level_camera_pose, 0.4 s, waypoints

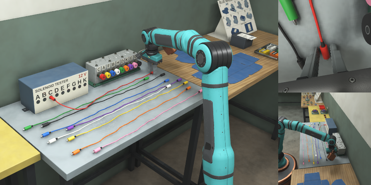R 131 851 1771, 12 99 12, -72 0 70, 23. Camera 865, 3 49 87, 100 -6 0
R533713693512599512428500570023

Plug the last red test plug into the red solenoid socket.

R533713693512599512428500570000
